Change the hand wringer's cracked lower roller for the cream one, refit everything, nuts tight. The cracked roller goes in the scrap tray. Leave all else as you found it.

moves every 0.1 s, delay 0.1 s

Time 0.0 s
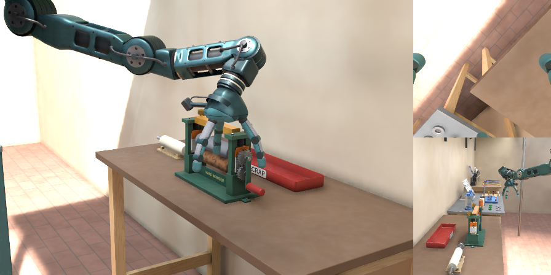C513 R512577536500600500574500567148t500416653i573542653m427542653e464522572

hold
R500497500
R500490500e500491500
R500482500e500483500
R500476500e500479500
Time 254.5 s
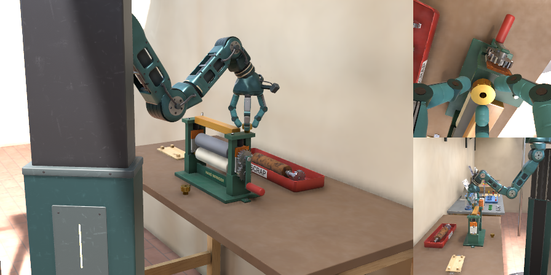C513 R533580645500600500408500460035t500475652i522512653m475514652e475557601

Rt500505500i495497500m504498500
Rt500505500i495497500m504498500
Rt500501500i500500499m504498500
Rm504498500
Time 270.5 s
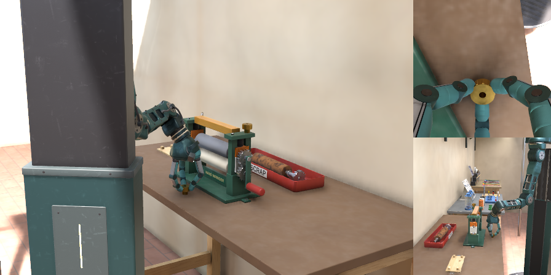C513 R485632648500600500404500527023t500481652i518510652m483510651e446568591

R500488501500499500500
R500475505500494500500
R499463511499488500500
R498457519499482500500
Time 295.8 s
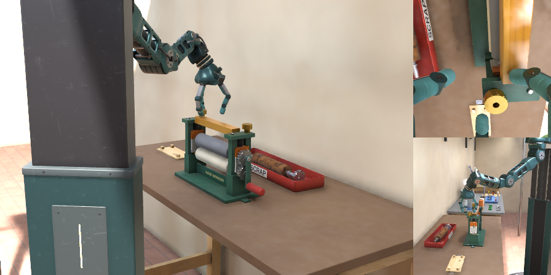C513 R504580701500600500400500505075t500454652i540523652m460523652e464530640

R484500484
R496500484
R507500489
R513500495
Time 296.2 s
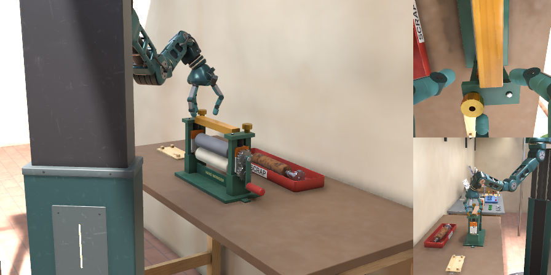C513 R498580695500600500400500505076t500454652i540523652m460523652e460539635

R515500500
R516500503
R517500501500501500500m507496500
R517500499m510494499
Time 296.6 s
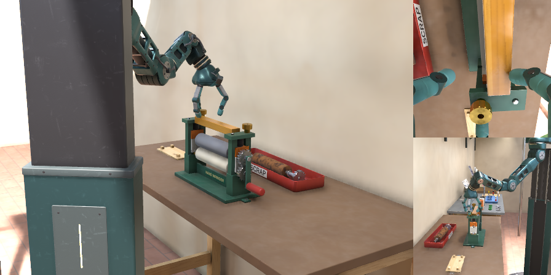C513 R502580695500600500400500504081t500454652i540523652m453527653e463537635

R514501495m511494499
R510500494m512493499
R506500504m510494499
R501500516i500500501
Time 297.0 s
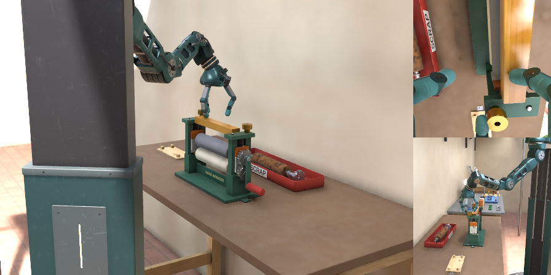C513 R509580694499600500400499506075t500454652i540523652m461523652e466536635

R490500519m499501500
R481500515m495503501
R485500509
hold
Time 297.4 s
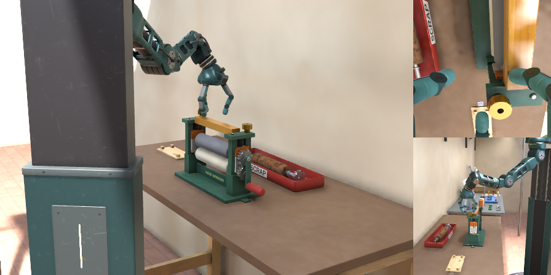C513 R505580700500600500400500505073t500454652i540523653m464521652e465530640

hold
hold
hold
Ri500500499
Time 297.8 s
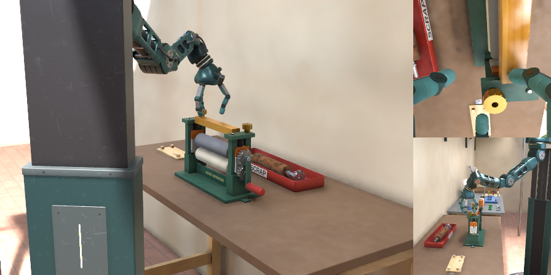C513 R504580701500600500400500505075t500454652i540523653m460523653e464530640

R501501500
hold
hold
hold
R492500502t500505500i496498501m504497500
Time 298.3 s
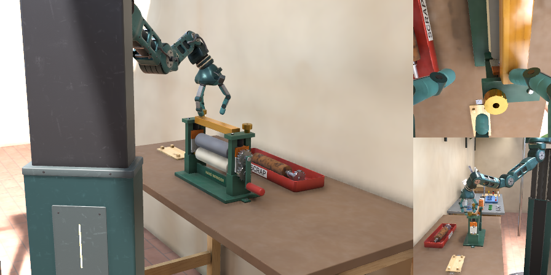C513 R504580701500600500400500505075t500454652i540523652m460523653e464530640

R484500504500497500500
R485500504500482500500t500505500
R490501502500465500500t500505500i496498500m505497500
R496501501501457500500t500505500i496497500m505497500
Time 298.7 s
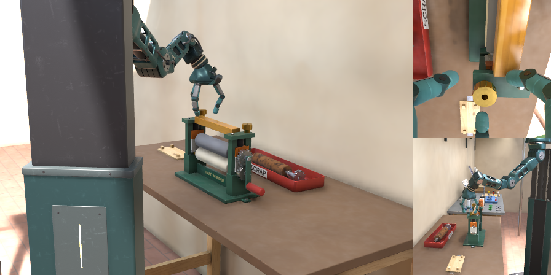C513 R499580702499600500401499487066t500459652i536521653m464521653e462533639

R500501500501456500500t500505500i496497500
R502501499501456500500t500505500i496498500m505497500
R502501500501459500500t500505500i496498500m505497500
R501500501501474500500t500505500i496498500m505497500
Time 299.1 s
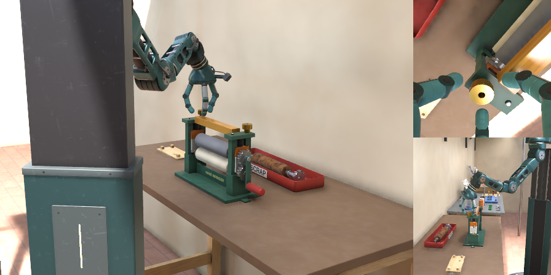C513 R498580702500600500429499429054t500465652i531518652m470518653e462541632

Rt500505500i496498500m505497500
Rt500505500i496498500m505497500
R500500500t500505500i496498500m505497500
Rt500505500i496498500m505497500
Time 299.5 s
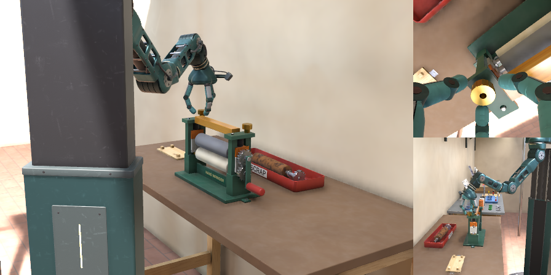C513 R498580702500600500441500419042t500471652i527516652m475514653e464543630

Rt500505500i496498500m505497500
Rt500505500i496498500m505497500
Rt500505500i496498500m505497500
Rt500505500i496498500m505497500
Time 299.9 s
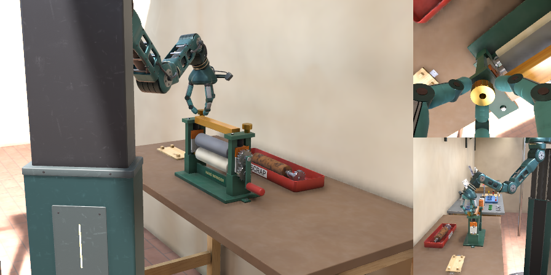C513 R498580702500600500441500419031t500477652i523513652m481511653e464543630

Rt500505500i496498500m501500499
Rt500499500i496498500m500500499
Ri496498500
Rt500509496i491495496m511493495
Rt500527486i471483480m531482479
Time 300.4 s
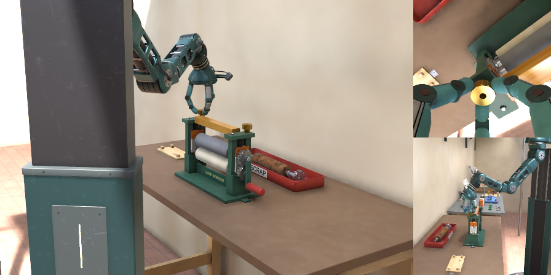C513 R498580702500600500441500419027t500478653i519511653m481511653e464543630

R499500500t500531482i467481474m536479473
Rt500531480i465480471m538478469
Rt500534477i462478466m541476463
Rt500537473i458476460m545474456
Rt500540469i456475454m547473449
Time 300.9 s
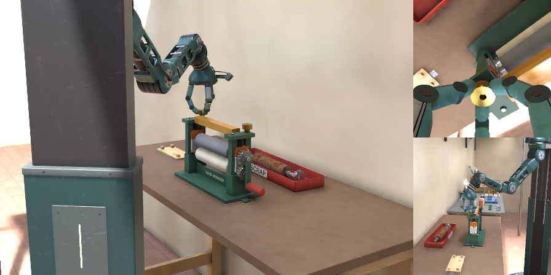C513 R499580702499600500441500420021t500483651i516509651m483510652e464543630

Rt500541467i455474451m548472446
R498498499500504499500
R498498499500513499500
R498498499500520500500
R498498499500522500500
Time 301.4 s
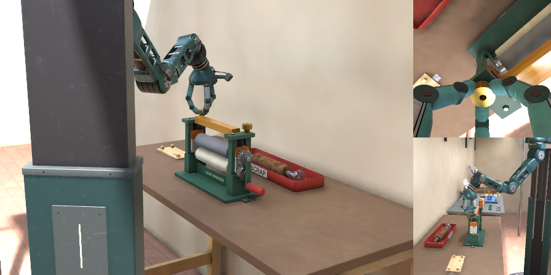C513 R499581702500600500431500428020t500483651i516509651m483510652e463543630

R498498499499522500500
R498498500499522500500
R498498500500522499500
R498498500500522499500
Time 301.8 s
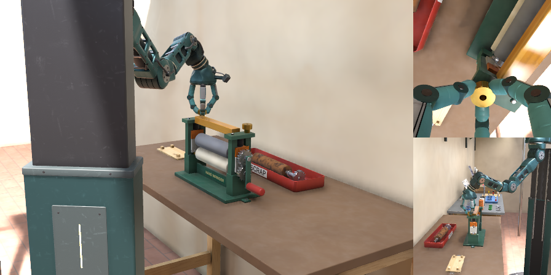C513 R499581702499600500412499453020t500483651i516509651m483510652e462540633

R498498500500522500500
R498498500500522500500
R498498500500522500500i455475452m549473445
R498498501500523500500
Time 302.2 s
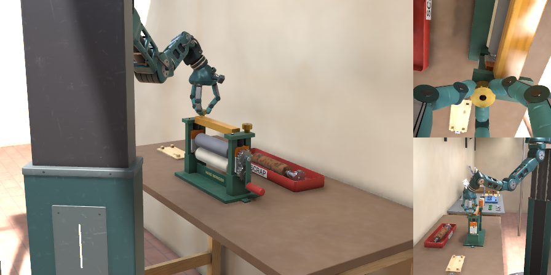C513 R499581702500600500401500484020t500483651i516509651m483510652e461536637

R498498501499523499500
R498498501499522499500t500540468i455476452m549473445
R498498501500519500500i455476452
R498498501500514500500i455476452m549473445
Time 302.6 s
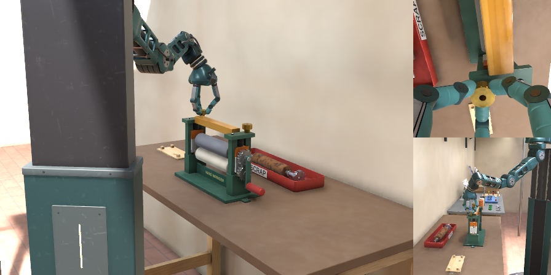C513 R499581702500600500401500515020t500483651i516509651m482510652e461530641

R498498501500511500500i455476452m549473445
R498498502500509500500i455476452m549473445
R499500500500499500500i455476452m549473445
Ri455476452m549473445
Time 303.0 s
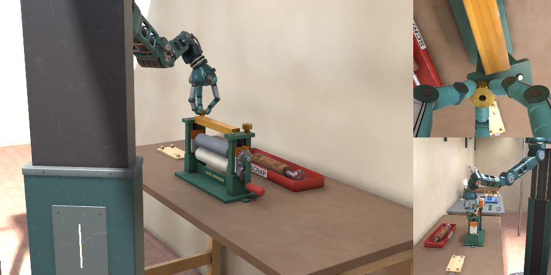C513 R498581702500600500403500526020t500483651i516509651m482510652e462526643

Rt500540469i455476453
Ri455477453m549473445
Ri455477453m549473445
Rt500528481i464482469m542477462
Rt500495497i496499494m512494491
Rt500478497i512507497m488507497
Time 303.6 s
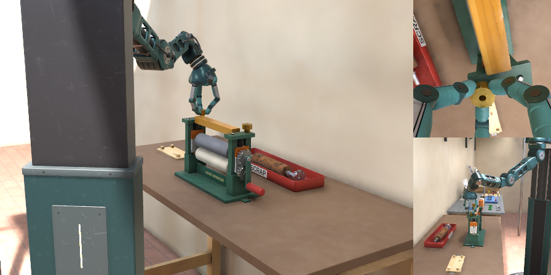C513 R498581702500600500403500523021t500483651i516509651m482510652e462528642

Rt500480496
Rt500478498i514508497m486508497
Rt500498503i510506502m490506502
Rt500506505i503501504m499501503
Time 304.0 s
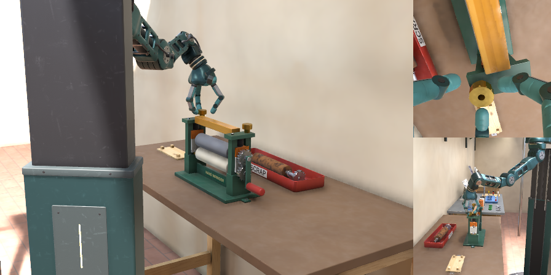C513 R498581702500600500403500523054t500460647i528516647m471517648e462527643

Ri498499505m503498504
Rt500506502
Ri497498502
hold
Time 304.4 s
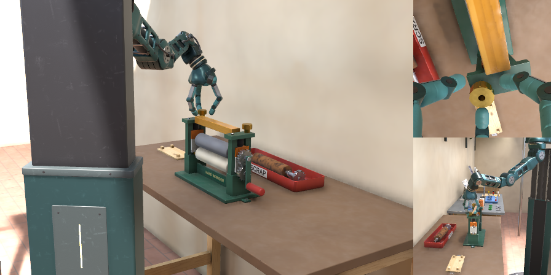C513 R498581702500600500403500523048t500468652i528516652m472516652e462527643

hold
hold
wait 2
R500490500t500494501i505503500m495503501
R499479500500499500500t500489501i510506500m491505501
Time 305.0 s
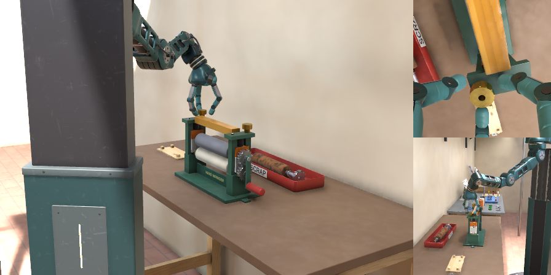C513 R498580701500600500403500523046t500469652i527516653m472516652e462527643

R492473499500492500500t500484500i514508500m486508500
R482472498500485500500t500482500i516509500m484509500
R471472497500480500500t500483500i515509500m484509500
R464473497499477499500t500488500
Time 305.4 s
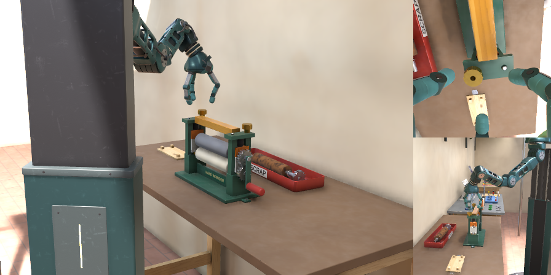C513 R493568701500600501400500508081t500450653i542524653m458524653e460530642

R460475497499478499500
R458479497500481500500
R457488496500486501500
R459499494499492501500
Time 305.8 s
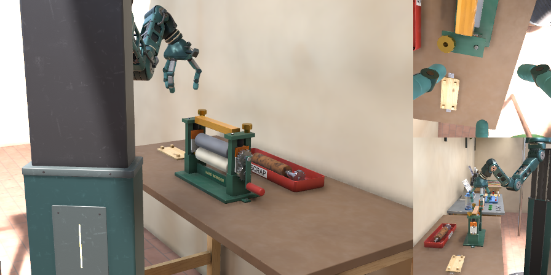C513 R475558700501600501403501478099t500442653i550529653m450529653e451535640

R469507495499496501500
R481511498500498500500
R492507500500499500500
hold
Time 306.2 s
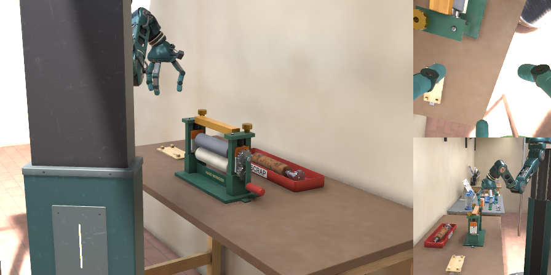C513 R463561698501600500404501472099t500442653i550529653m450529653e444539638

hold
hold
R500500499
hold
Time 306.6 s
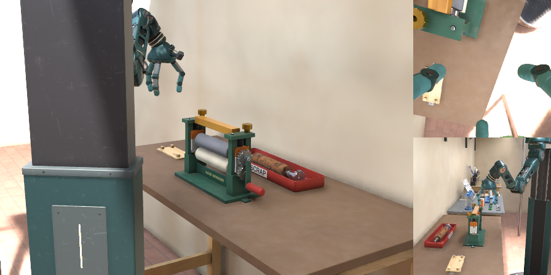C513 R464561698500600500404500472099t500442653i550529653m450529653e443539638

hold
hold
hold
hold
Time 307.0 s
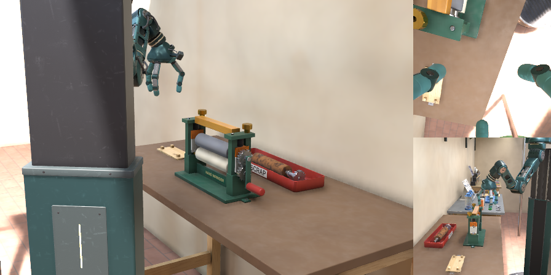C513 R464561698500600500404500472099t500442653i550529653m450529653e443539638

hold
hold
hold
hold
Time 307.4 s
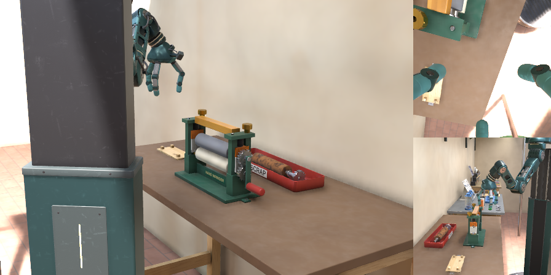C513 R464561698500600500404500472099t500442653i550529653m450529653e443539638

done
